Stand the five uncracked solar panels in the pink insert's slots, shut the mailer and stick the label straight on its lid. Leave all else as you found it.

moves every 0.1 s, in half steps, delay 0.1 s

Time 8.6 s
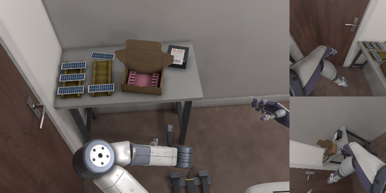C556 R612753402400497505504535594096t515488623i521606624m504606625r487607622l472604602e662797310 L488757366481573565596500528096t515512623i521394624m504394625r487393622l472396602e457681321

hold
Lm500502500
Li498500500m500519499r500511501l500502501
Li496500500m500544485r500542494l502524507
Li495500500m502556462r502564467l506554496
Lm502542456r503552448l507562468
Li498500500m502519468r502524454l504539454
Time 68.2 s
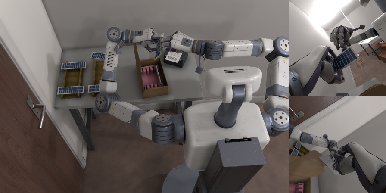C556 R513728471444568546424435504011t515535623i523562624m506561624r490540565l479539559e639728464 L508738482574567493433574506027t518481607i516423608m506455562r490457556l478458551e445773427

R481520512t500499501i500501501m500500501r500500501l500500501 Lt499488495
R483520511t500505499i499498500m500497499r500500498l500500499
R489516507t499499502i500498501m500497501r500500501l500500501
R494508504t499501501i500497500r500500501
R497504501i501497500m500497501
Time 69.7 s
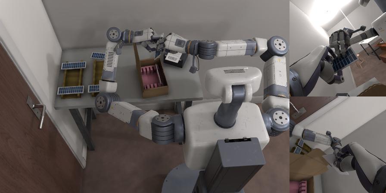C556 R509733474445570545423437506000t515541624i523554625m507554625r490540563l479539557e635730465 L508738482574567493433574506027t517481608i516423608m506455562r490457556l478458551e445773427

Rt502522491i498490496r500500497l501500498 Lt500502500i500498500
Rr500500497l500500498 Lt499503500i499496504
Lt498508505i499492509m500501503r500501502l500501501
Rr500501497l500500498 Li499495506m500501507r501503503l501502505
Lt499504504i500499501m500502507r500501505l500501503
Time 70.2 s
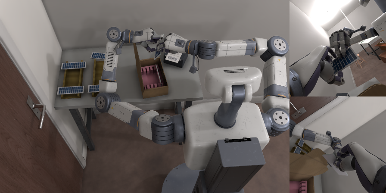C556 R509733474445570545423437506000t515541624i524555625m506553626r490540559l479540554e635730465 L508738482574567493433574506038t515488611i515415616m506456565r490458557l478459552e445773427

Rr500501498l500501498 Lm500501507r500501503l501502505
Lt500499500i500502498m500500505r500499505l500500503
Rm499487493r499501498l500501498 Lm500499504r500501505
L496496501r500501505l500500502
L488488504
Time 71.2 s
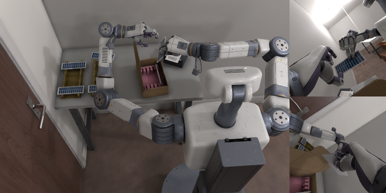C556 R515739472449573545419442503000t516541624i524554625m507553625r490543555l478542550e640730464 L495732487572570497430572498034t515487612i515420613m506456574r490460566l479461559e443766428

R521572495508488467500e515466488 L405498511488468515500t500495499i500505499m500500499r500500498l500500499e463466459
R502576505506488464500 L407508510488466515500t501492498i501508498m500500497r500500497l500500497e463472455
R485578514506486464500 L410518508488466515500t501490498i501509497r500500497l501499497e465476454
R467578520506486464500 L413526505488466515500t500504498i499495498m500500502r500500502l500500502
R457578525506486464500 L416536504488466517500r500500502l500501502
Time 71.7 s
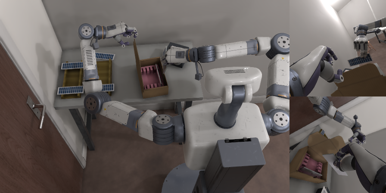C556 R516757473466582545406466491000t516541624i524554625m507553625r490543555l478542550e638723463 L473734489562578508426562472020t516477610i516430610m506456571r490460563l479460556e436760419

R449578529506486464500 L417544500488468517500i499491500m500500503r500500502l500501502
R444578531508486465500t501521491 L418550498488468517500t500504500r500500501l500500501
R448568526507488469500 L422554498488466515500
R458554521505490474500 L425560497488466515500
R476532513503494484500 L426564493488468515500
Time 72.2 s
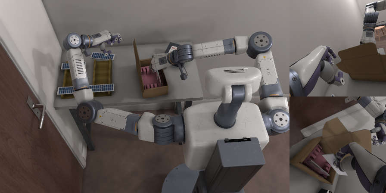C556 R504776480487587547402497479000t516541624i524554625m507553625r490543555l478542550e616722464 L452746489548587515432547444033t515486610i515420610m506456574r490460566l478461559e430758406

R492514506 L427568491488466517500e480486436
L427568489488466517500e483482435
L428572487488466517500e485480440
R500500500 L428574487488468515500e490482445
Ri498491496m498486492 L426576487486466514500e491474448
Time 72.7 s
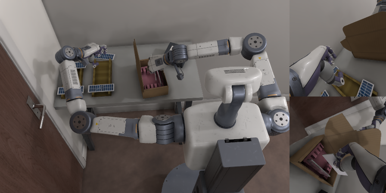C556 R502779482490587548403501477000t516541624i524554625m507553625r490543555l478542550e610723464 L432765487530594516446531421034t515487610i515420610m506456574r490460566l478461559e425755391

L427574485488466515500e493470453
L428574481488466517500
L427574478488466517500
Rt501521491i498490496m503489493 L425572478488468515500
L423568477488466515500
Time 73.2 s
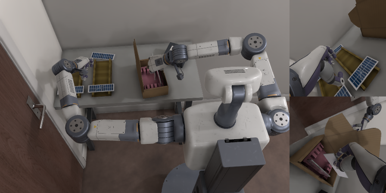C556 R502779482490587548403501477000t515540624i524555625m502551625r490543555l478542550e610723464 L412784482513598512469515406034t515487610i515420610m506456574r490460566l478461559e424748379

L424564475488466517500
L423558473488466517500
Rt499521491 L421554470488468515500
L427544472489472513500
L442532477490478511500
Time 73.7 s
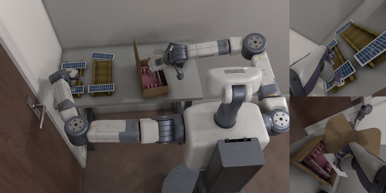C556 R502779482490587548403501477000t516540624i524555625m506552625r490543555l478542550e610723464 L390801474497600501499501400034t515487610i515420610m506456574r490460566l478461559e423745376

L464518487493486508500
hold
L498500499499498502500
hold
L500500500
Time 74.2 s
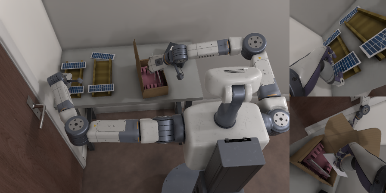C556 R502779482490587548403501477000t516540624i524555625m506552625r490543555l478542550e610723464 L385803472493600498506498400034t515487610i515420610m506456574r490460566l478461559e423746376

L500502500
R500506500501498498500t498520491 L499512497
R502514501503496499500 L498524495
R502518501503496497500 L496528494502500501500
R503518499501496496500 L498526495
R503518499501496496500e498500499 L497516497
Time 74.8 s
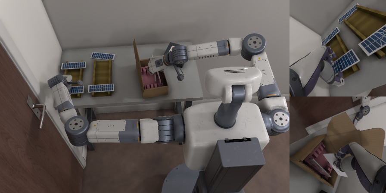C556 R502781482490587549403503475000t516540624i524555625m506552625r490543555l478542550e610724465 L384807471493600498506499400034t515487610i515420610m506456574r490460566l478461559e423746376

R503518499 L500508500t501495497i501505497
R503518499503496499500t497520492m499489494 L500504500
R503520499501496496500
R503518499501496496500 L500500500t500499500i500501500
R503518499501496496500 Lt500495500i501506499m500500497r500500498l501500498
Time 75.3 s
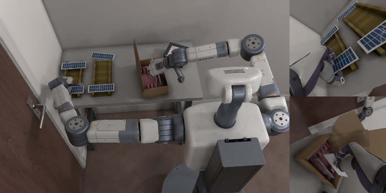C556 R503786482491586550404506472000t515540624i524555625m506552625r490543555l478542550e610726465 L384809471493600499506499400029t516484607i516423608m506456574r490460566l478461559e423746376

R503520499503496497500 L500498500t500490499i501510498r500500497
R503520499 Lt500488498i501511497m500500497l501499497
R503518499501498498500 L500496500t501487497i502512496m500500497r500500497
R502516501501498498500e501520504 Lm500500497r500500497l501500498
R501512498e504526506 Lm500500497l500500498
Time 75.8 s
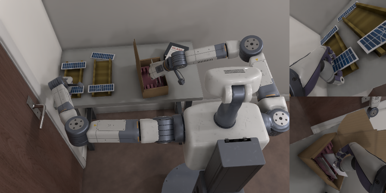C556 R503792481492586551405509469000t515540624i524555625m506552625r490543555l478542550e609729466 L384809471493600499506499400027t516482608i516424608m506456570r490460562l479460556e423746376

R501510496e504526506 L500498500m500500497r500500497l500500498
R501506496 L500496500
R501504496498500499500 L500496500m500500497r500499497l500499498
R501504498494500498500 L500496500
R499506502490500499500 L500496500m500500497r500499498l500499498
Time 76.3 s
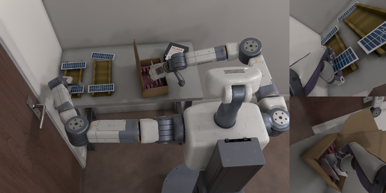C556 R504794480492586550405509469000t515540624i524554625m506552625r490543555l478542550e610733466 L384808471493600499506499400027t516482608i516424608m506456566r490460559l479460553e423746376

R498506506488500498500 L500496500
R500506506490500499500
R499510504492500499500 L500498500m500499499r499499499l500499499
R499514504
R499516502
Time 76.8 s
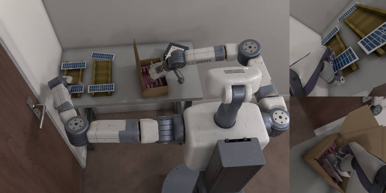C556 R503795481493590543406508468000t515540624i524555625m506552624r490543555l478542550e609736467 L384808471493600499506499400027t516482608i516424608m506456563r490459557l478459552e423746376

R499518502e499518502 Lr500498499
R499516502e501524503
R501518503e501526503
Re499520502
hold
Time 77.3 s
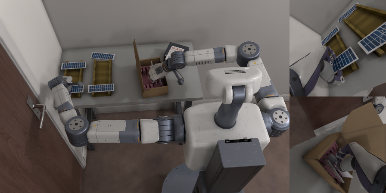C556 R503798481492590543406507468000t514540624i524554625m506552624r490543555l478542550e609739467 L384807471492600499506499400028t516482608i516424608m506455563r490457556l478458551e423746376

hold
hold
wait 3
L498502506
hold
hold
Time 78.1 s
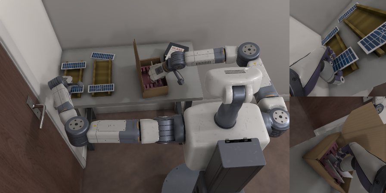C556 R503798481492590543406507468000t514540624i523554625m506552624r490543555l478542550e609740467 L384808471492600499506499400028t516482608i516424608m506455563r490457556l478458551e423746376

hold
R501510503
R501504503
R499496502500500500500
R499486502
R500472500 L500500500
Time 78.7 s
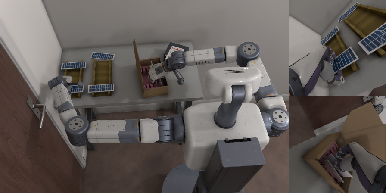C556 R503797481493590543406507468000t514540624i523554625m506552624r490543555l478542550e610740467 L384808471493600499506499400028t516482608i516424608m506455563r490457556l478458551e423746376

R500462500
R501454498
R500450500
R500446500
R500446500502500501500
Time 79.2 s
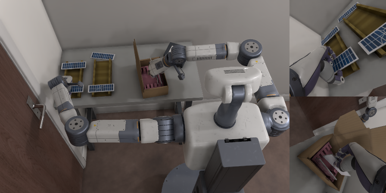C556 R503785481492590543406507468000t514540624i523554625m506552625r490543555l478542550e610734467 L384808471493600499506499400028t516482608i516424608m506455563r490457556l478458551e423746376

R496452501503504503500
R492460504504508506500e498472495
R488474504506510508500e498476495
R489486502507510511500
R493496502
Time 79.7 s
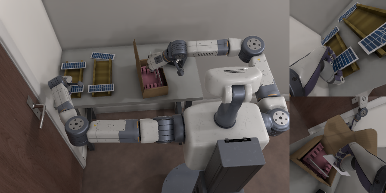C556 R501776482490588547403503474000t514540624i523554625m506552625r490543555l478542550e610729466 L384808471493600499506499400028t516482608i516424608m506455563r490457556l478458551e423746376

hold
R500500500500502500500
hold
hold
hold
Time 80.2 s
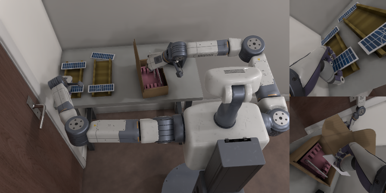C556 R501776482490587548403502476000t514540624i523554625m506552625r490543555l478542550e610728466 L384808471493600499506499400028t516482608i516424608m506455563r490457556l478458551e423746376

R502506501
R502512501498500499500
R504518501
R503518499499498497500
R503518499499498497500
R503518499496500499500
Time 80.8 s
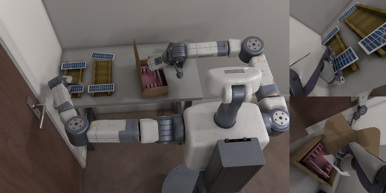C556 R501779482491588547403503475000t514540624i523554625m506552625r490543555l478542550e610731466 L384808471493600499506499400028t516482608i516424608m506455563r490457556l478458551e423746376

R504520499
R504520501498500499500
R503518499499500497500
R503518499497500497500
R503518499
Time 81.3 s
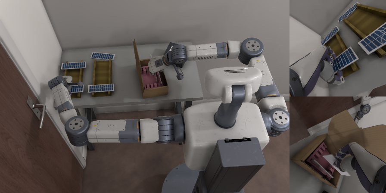C556 R502784482492589545403503475000t514540624i523554625m506552625r490543555l478542550e610733466 L384808471493600499506499400028t516482608i516424608m506455563r490457556l478458551e423746376

R504518501498500499500
R504518501498500499500
R503518499497500497500
R503518499e500502500
R503518499e500500500
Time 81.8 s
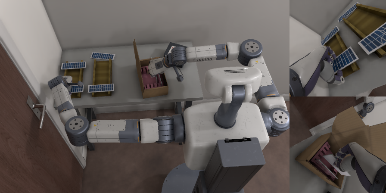C556 R503789482494590543403505475000t514540624i523554625m506552625r490543555l478542550e610736467 L384808471493600499506499400028t516482608i516424608m506455563r490457556l478458551e423746376

R502516501498500499500
R500514500
R501512498
R501510496
R502508494498500499500
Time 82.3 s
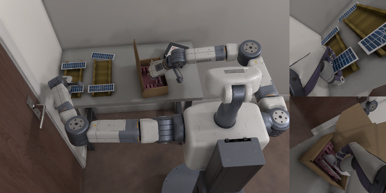C556 R503793482494591542403505475000t514540624i523554625m506552625r490543555l478542550e610737467 L384808471493600499506499400028t516482608i516424608m506455563r490457556l478458551e423746376

R502506494496500499500
R501504498494500500500
R499504504492500499500
R500506506490500499500
R498506506490500499500
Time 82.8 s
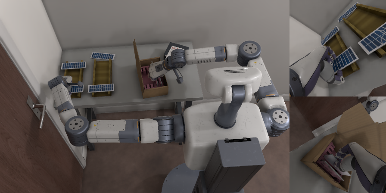C556 R504795481495593537403505475000t514540624i523554625m506552625r490543555l478542550e610739467 L384808471493600499506499400028t516482608i516424608m506455563r490457556l478458551e423746376

R499510504492500497500
R499512502496500499500
R499516502
R500516500
R500516500
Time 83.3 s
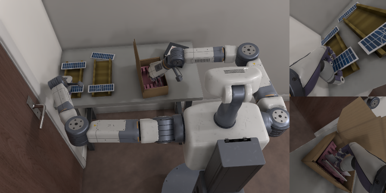C556 R503798482496594533403504475000t514540624i523554625m506552625r490543555l478542550e609742467 L384808471493600499506499400028t516482608i516424608m506455563r490457556l478458551e423746376

R500512500
hold
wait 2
Rt500511497i499496499m500494497 L500498500
Rt501500500i500500501m500499500 L500492500
Rt500498500i500502500m500502500 L500482500
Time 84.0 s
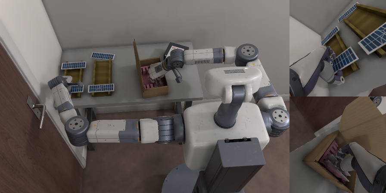C556 R503799482496594533403504475000t514539625i523554625m506552625r490543555l478542550e609743467 L384808471493600499506499400028t516482608i516424608m506455563r490457556l478458551e423746376

Rt500496500i500504500m500504500 L499472502501502498500
R500498500t499497499i500504499 L508454507501504496500
R500490500m500503500 L518440515503508492500
R500478500i500499500 L539430527503518486500
R502466501t500499500i500500501m500502500r500499502l500499501 L555428536505526479500
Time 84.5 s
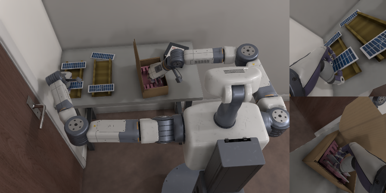C556 R503799482496594533403504475007t514535624i523558625m506556625r490543555l478542550e609743467 L386799473495600500503500400028t516482608i516424608m506455563r490457556l478458551e423746376

R502450501501500503500t501500500r500498506l501498505e509472499 L566426540509530475500
R502438501500502506500t501495500i500507500m500507500r500498504l501497505e513464498 L568426537509530475500
R505422498500506517500t501495500r500498507l501498506 L570424531508530477500
R511416493501508526500l500500503 L571422527508530477500
R517410489501510532500r500499505l500500503 L574420524510532478500
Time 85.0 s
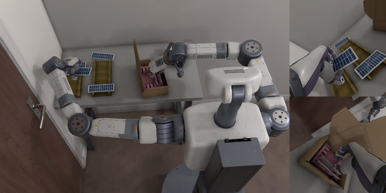C556 R504785482491594534403499476016t515531624i523562625m506562625r490541561l478539556e612736467 L403780482516599505479508403028t516482608i516424608m506455563r490457556l478458551e424754388

R521412488501512534500r500500502 L574422520510532478500
R522410486502512537500e565478496 L574424513510532478500
R523414483502512537500r500500501l501500501 L573424509509530480500
R524412481502512537500 L577424504511530481500
R526412480500512536500 L580426503511532481500
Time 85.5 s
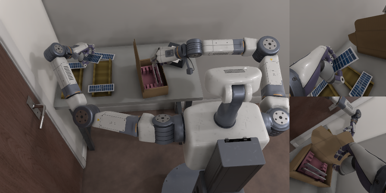C556 R508762479467586537406470486019t515530624i524564625m506564625r490540566l478539559e629731466 L422759487536593507456523413028t516482608i516424608m506455563r490457556l478458551e427756401

R526412480500512536500 L581430499513532481500
R526414480502512537500 L584432498513532481500
R524416481502512535500 L585436494513532481500e511500527
R524416481501512534500 L587438493515532482500
R520432486501510528500 L591446490517532483500
